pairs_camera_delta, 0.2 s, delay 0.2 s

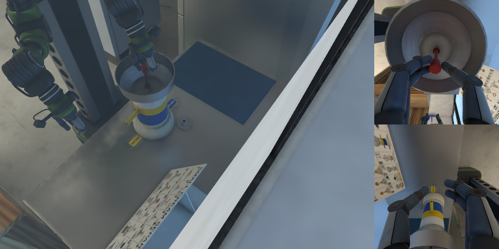R -349 10 879, 0 53 85, -85 -45 28, 30, tips 0 -24 146, 12 23 147, -12 23 146. L -145 -193 968, -2 51 86, 71 61 -35, 17, tips 0 17 145, 12 -16 146, -12 -17 146. Base. Camera 1844, 1 -53 -85

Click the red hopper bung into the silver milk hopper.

R: position x=+0 y=+0 z=+0 grip=+1 index index_x=+0 index_y=+0 index_z=+0 middle middle_x=+0 middle_y=+0 middle_z=+0 | L: position x=+0 y=+0 z=+0 rotation rx=+0.1 ry=+0.0 rz=+0.0 grip=+14 thumb thumb_x=+0 thumb_y=+7 thumb_z=+0 index index_x=+0 index_y=-7 index_z=+1 middle middle_x=+0 middle_y=-6 middle_z=+1 | base forward=+0 left=+0 turn_left=+0.0
